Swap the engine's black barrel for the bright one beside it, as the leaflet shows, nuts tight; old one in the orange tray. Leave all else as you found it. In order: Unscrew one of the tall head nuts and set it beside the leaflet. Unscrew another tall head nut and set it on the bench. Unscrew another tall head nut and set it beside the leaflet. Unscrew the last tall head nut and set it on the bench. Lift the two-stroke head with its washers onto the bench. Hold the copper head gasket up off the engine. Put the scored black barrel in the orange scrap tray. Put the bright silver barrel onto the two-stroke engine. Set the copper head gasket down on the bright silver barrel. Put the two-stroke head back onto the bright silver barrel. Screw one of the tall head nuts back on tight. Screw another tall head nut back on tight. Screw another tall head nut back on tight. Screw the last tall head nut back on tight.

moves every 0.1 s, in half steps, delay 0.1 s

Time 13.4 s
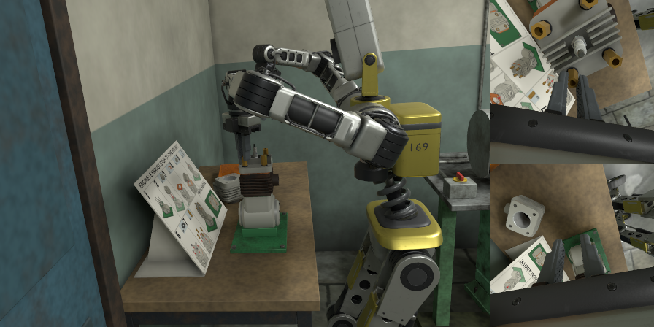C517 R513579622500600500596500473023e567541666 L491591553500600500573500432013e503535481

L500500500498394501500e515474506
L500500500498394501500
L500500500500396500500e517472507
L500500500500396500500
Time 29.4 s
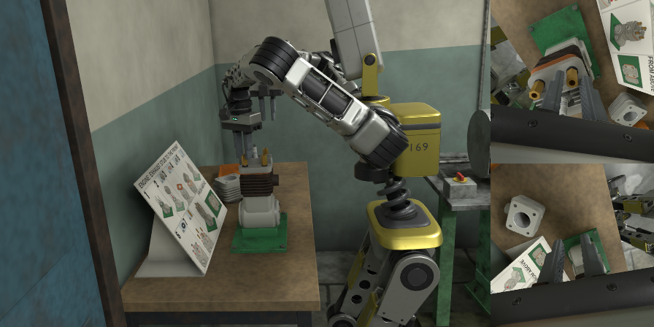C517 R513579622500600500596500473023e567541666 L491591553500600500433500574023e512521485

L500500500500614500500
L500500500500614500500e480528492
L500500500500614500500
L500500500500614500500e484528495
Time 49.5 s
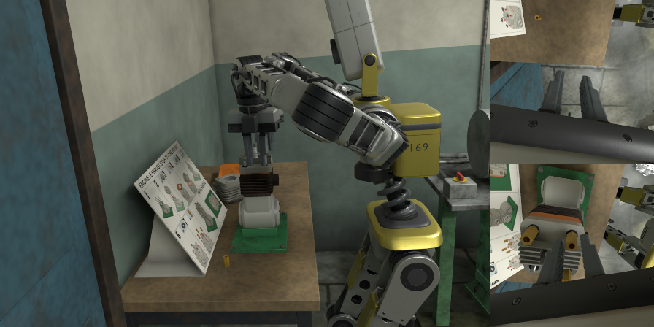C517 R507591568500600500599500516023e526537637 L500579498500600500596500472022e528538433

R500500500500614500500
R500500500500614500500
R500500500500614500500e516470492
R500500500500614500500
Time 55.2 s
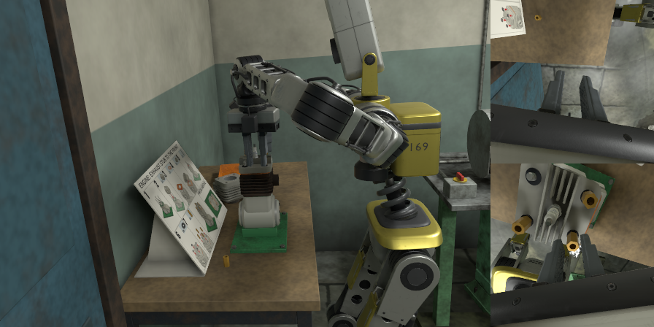C517 R507591568499600500464500593023e521548638 L500579498500600500596500472022e528538433

R500500500499608498500
R500500500499608498500e513474500
R500500500500608500500
R500500500500608500500
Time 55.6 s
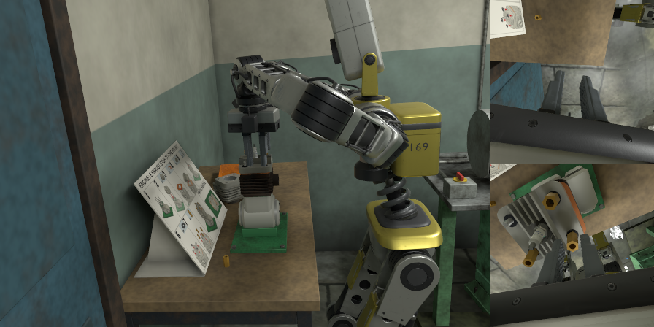C517 R507591568500600500540500592023e523543638 L500579498500600500596500472022e528538433

R500500500500610500500
R500500500500610500500e513472500
R500500500500608500500
R500500500500608500500
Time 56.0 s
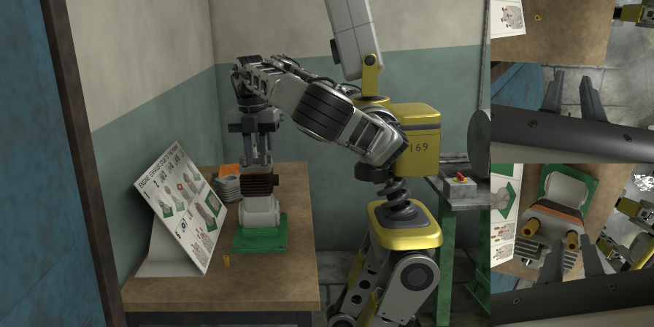C517 R507591568500600500594500535023e526538638 L500579498500600500596500472022e528538433

R500500500500608500500e515474495
R500498500500608500500
R500498500500608500500
R500500500500608500500e516470492
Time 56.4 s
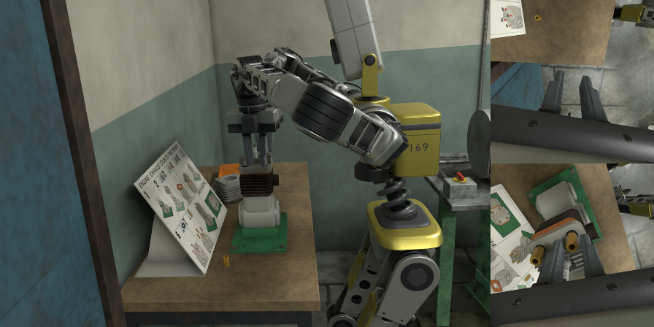C517 R507591568500600500591500458023e529532637 L500579498500600500596500472022e528538433

R500500500500608500500
R500500500500608500500
R500500500500608500500
R500500500500606500500e518468485
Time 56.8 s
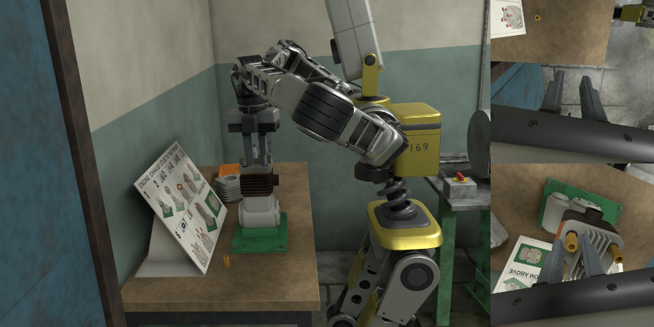C517 R507591568500600500534500406023e532527635 L500579498500600500596500472022e528538433

R500500500500594500500
R500500500500576500500
R500500500500544500500
hold
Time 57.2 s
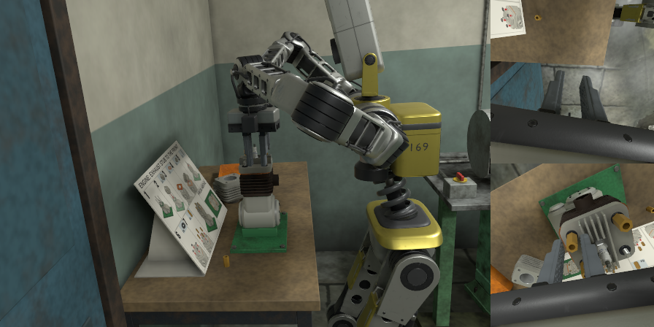C517 R507591568500600499467499406023e535521633 L500579498500600500596500472022e528538433

hold
R500500500502500499483
hold
R500500500
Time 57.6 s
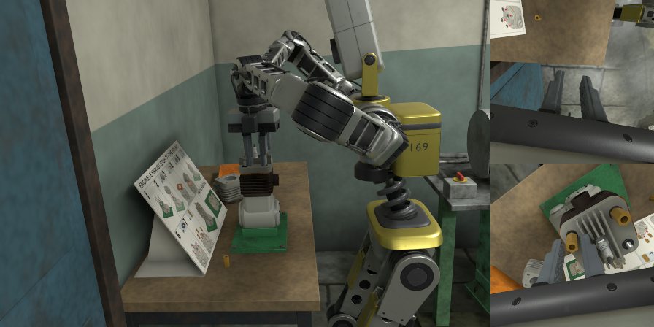C517 R507591568500600500461500408014e536520632 L500579498500600500596500472022e528538433

hold
R500500500500492500500
R500500500500460500500
R500500500500426500500
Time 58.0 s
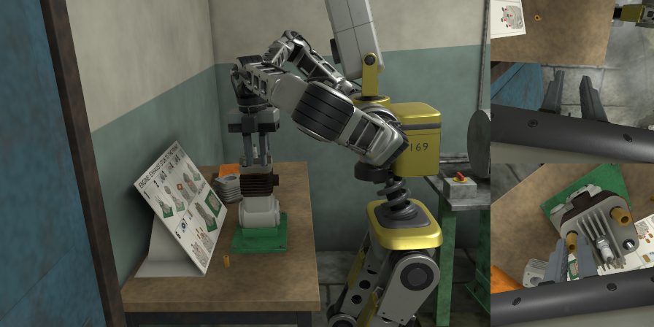C517 R507591568500600500462500407013e536520632 L500579498500600500596500472022e528538433

R500500500498404501500e486526513
R500500500498394501500
R500500500500392500500
R500500500500392500500
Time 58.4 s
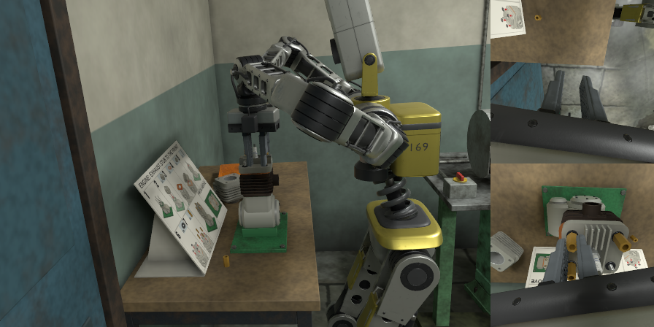C517 R507591568500600500526500403013e532526635 L500579498500600500596500472022e528538433

R499500498500392500500e485526507
R499500498500392500500
R499500498500392500500
R501500497500390500500e487524504
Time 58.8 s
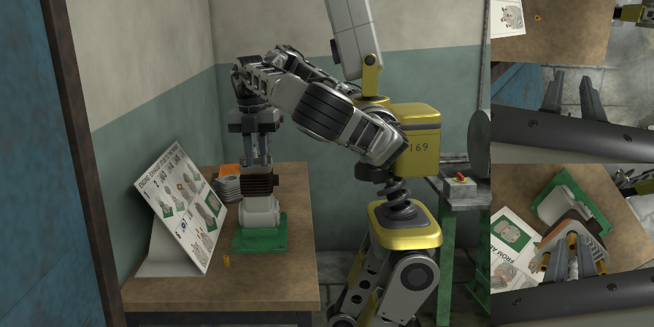C517 R507591568500600500587500450013e529532637 L500579498500600500596500472022e528538433

R501500497500390500500
R501500497499392498500
R501500497499392498500
R501500497499392498500e491520503
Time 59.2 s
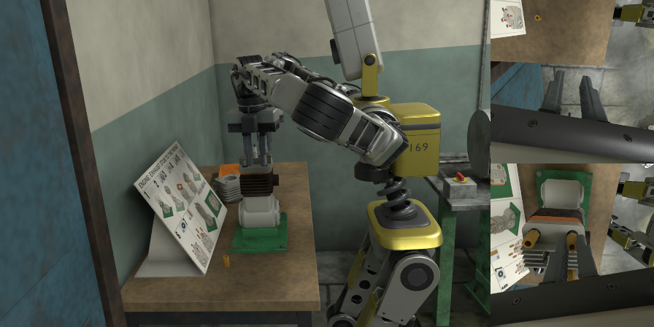C517 R507591568500600500596500527013e526538638 L500579498500600500596500472022e528538433

R501500497499392498500
R502500499500390500500
R502500499500390500500
R502500499499392498500e489524499
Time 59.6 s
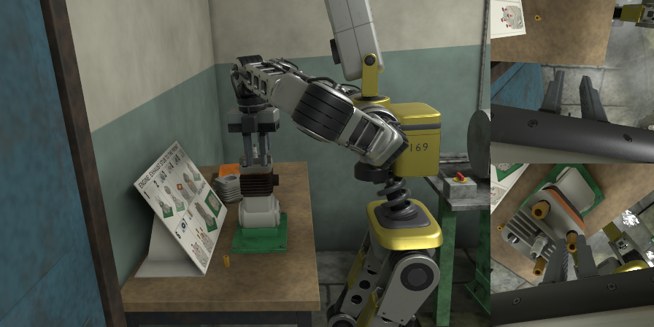C517 R507591568499600500548500588013e524543638 L500579498500600500596500472022e528538433

R502500499499392498500
R502500499500394500500
R502500499500406500500e493516498
R502500499500424500500
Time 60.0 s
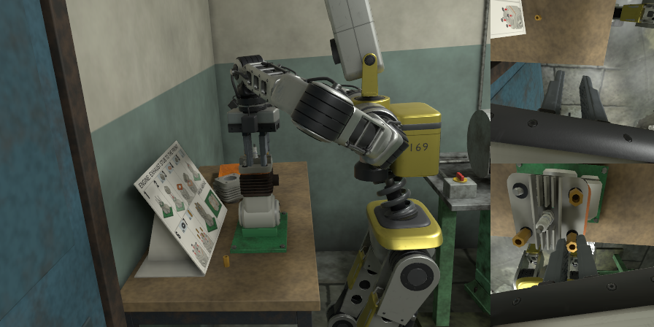C517 R507591568499600500472500596013e521548638 L500579498500600500596500472022e528538433

R502496499502456499500
R502492499
hold
hold
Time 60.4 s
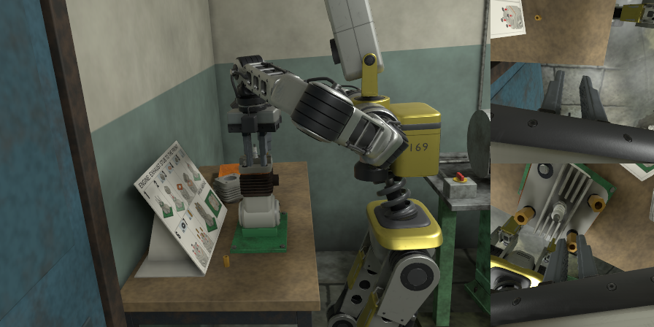C517 R507590568500600500440499580013e520549637 L500579498500600500596500472022e528538433

hold
R501474502499502498500
R502452506499506498500 L501500504500502500500
R506454532500516500500e527472523 L503498522500514500500
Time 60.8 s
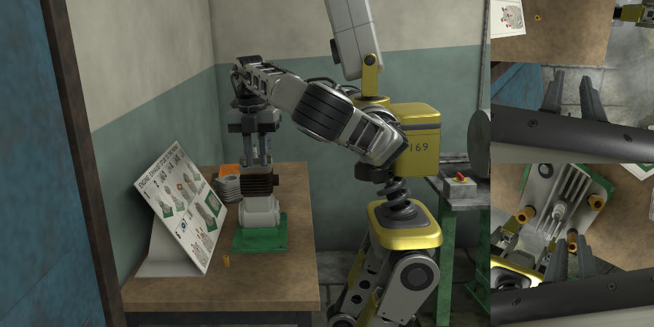C517 R507588568500600500440500580013e521548637 L500579498500600500596500472022e528538433

R510474560501526502500e551472550 L505498545500530500500
R512516580500528500500e559498569 L505496572500546500500
R513554582499528498500e557530574 L509496588500558500500
R511578576499526498500 L509496596500564500500
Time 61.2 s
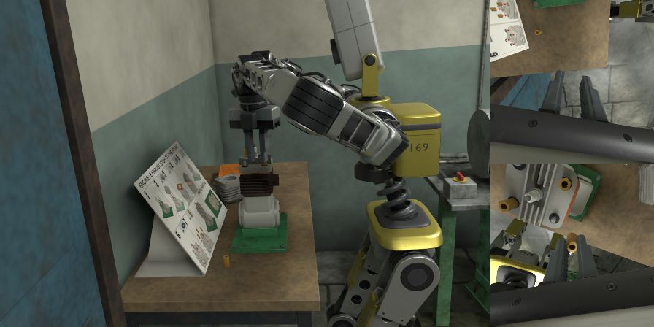C517 R509583579499600500454500589013e529544646 L501579506500600500588500453022e523535439

R511586570500526500500 L510498598500566500500
R511592564501524502500 L511496600502568499500e457484586
R508596556500524500500 L510496598502572499500e462488589
R508598550502526499500 L509496594502572499500e466496586
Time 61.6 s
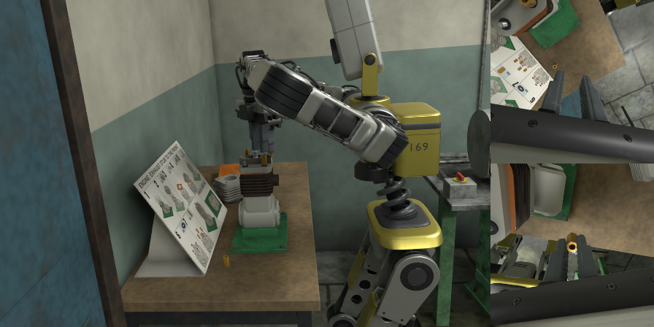C517 R511601594500600500471500596013e541556659 L503578527500600499556499417022e513530456

R509600546502526499500 L507500589503570501500e469504582
R507602540500526500500 L507508578501556502500e475506576
R506604538500526500500 L508518567500542500500e482510565
R505604534501526502500 L503530541502534499500e485516537
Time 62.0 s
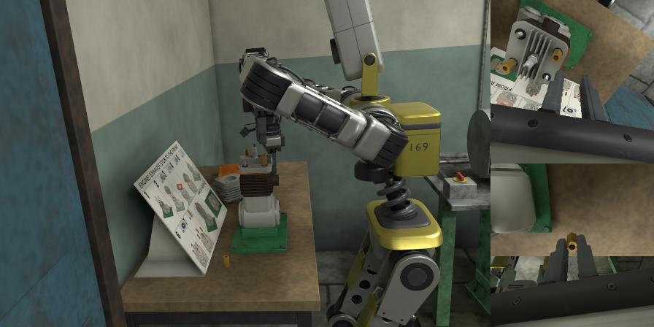C517 R513623604501600500490500599013e550565665 L505578546500600499511499401022e506530474

R505598532501524502500 L499534515502530499500
R504576524500518500500 L500524500500520500500
R504554518500514500500
R501528510
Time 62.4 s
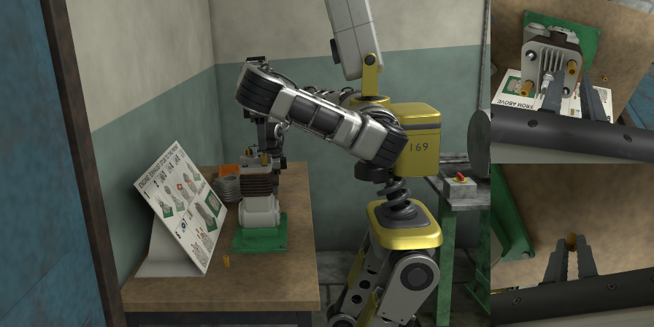C517 R514643610501600500507500600013e555572668 L505584551500600499489499401022e504534480

R501510502
hold
hold
R500510500 L500514500
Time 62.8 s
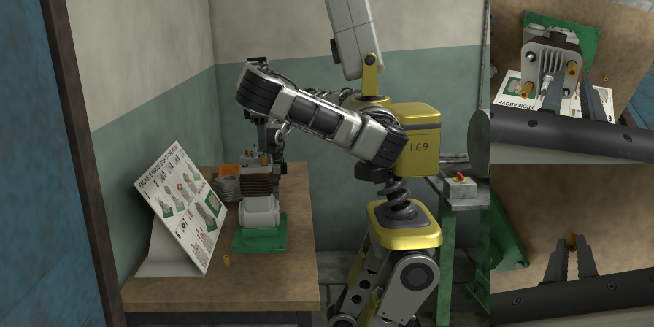C517 R514647612500600500510500599013e556574668 L505584551500600499489499401022e504534480

R500520500 L500530500
R500518500 L499536498
R500506500500500500512 L499530498
L500518500
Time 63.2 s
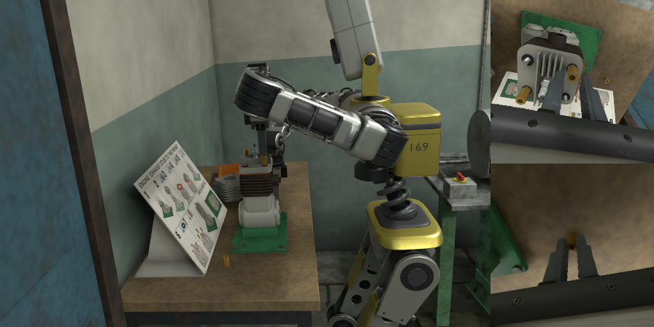C517 R514650612500600500510500600013e555575667 L505589551500600499489499401022e503536479

hold
hold
R500496500500502500500 L500500500500500500484
R500474500500508500500
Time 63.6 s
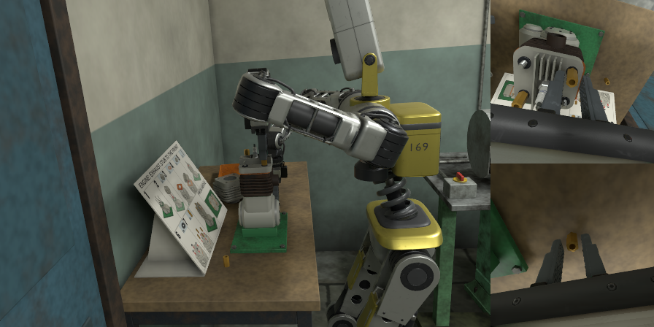C517 R514650612500600500510500600025e555575667 L505591551500600499489499401022e502537479

R499448503500518500500
R498424507500542500500
R499408511500566500497
R498396513500580500500
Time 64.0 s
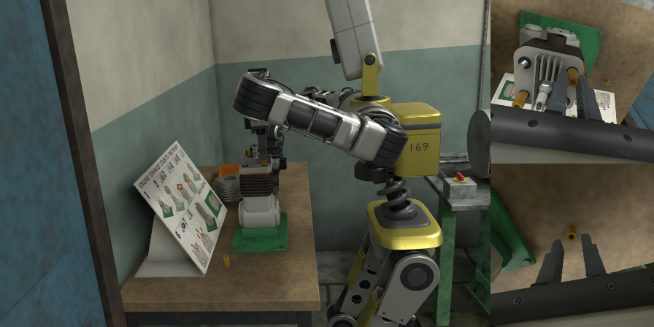C517 R514640612500600500525500597025e558572668 L505591551500600500489500401013e502537479

R497390516500584500500 L500500500500492500500
R496388518499586498500 L500500500500460500500e508486497
R496388520499586498500 L500500500500422500500
R498388520500586500500 L500500500500400500500e516470499
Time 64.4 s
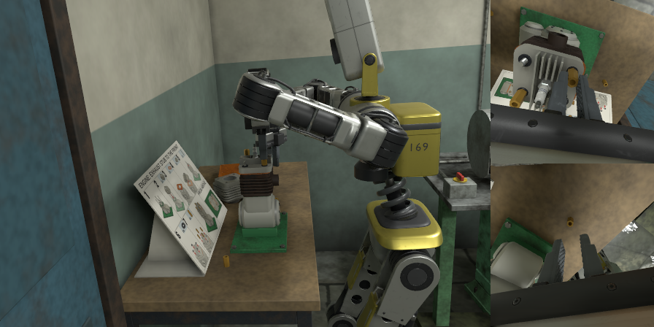C517 R514617616500600500576500565022e562566670 L505591551500600500500500400013e503536479

R498388518502586499500 L500500500500392500500
R496390518501584497500e487462492 L500500500500390500500
R495394516499580498500e486460490 L500500500500388500500
R496414514500564500500e491468492 L500500500498388501500e523464505
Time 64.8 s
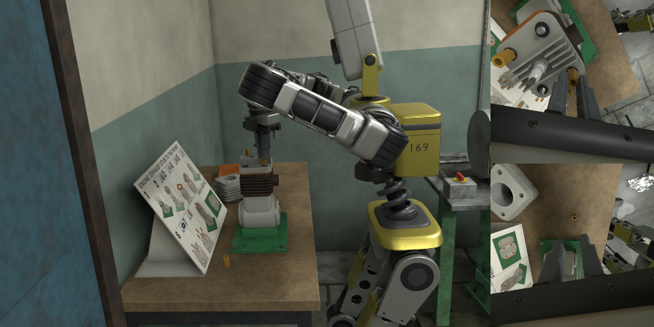C517 R513593620500600500600500509022e561560669 L505591551500600500570500428013e506530479

R498440511500546500500 L500500500498388501500
R498470507500524500500 L500500500500388500500e526464508
R499490503500508500500 L500500500500388500500
R500500500 L500500500500388500500e529464511
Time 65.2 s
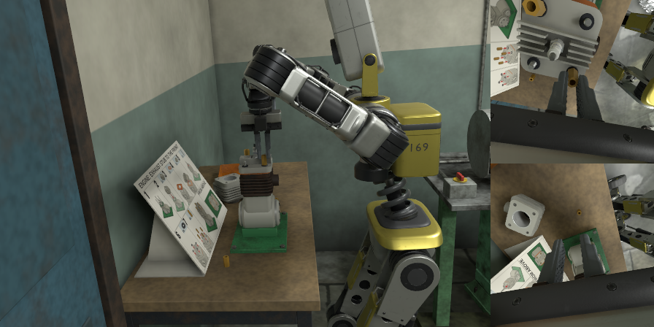C517 R513579622500600499596500473022e560555668 L505591551500600500600500502013e511523480

L500500500500390500500
L500500500498390501500e533466516
L500500500498388501500
L498500501500388500500
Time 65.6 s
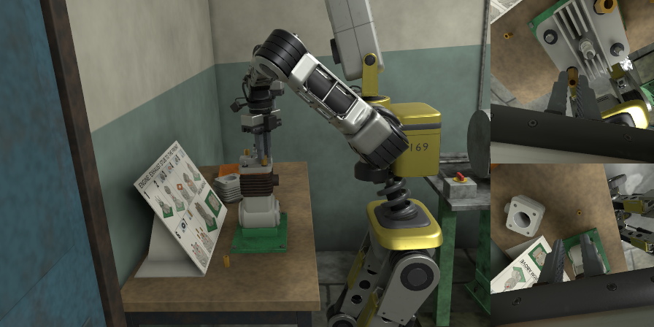C517 R513579622500600500596500473022e560555668 L505591551500600500567500574013e517516483

L498500501500388500500e518482511
L498500501500388500500e508492506
L497500499500388500500e500498500
L497500499498388501500e500500500
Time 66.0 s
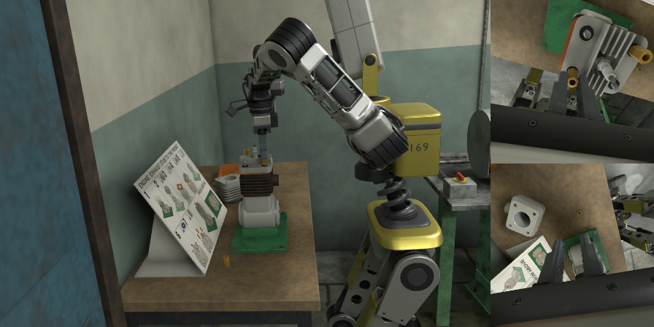C517 R513579622500600500596500473022e560555668 L505591551500600500491500600013e521512485

L497500499498392501500e497502499
L499500498500406500500e500500500
L499500498500424500510
L499500498500456500500
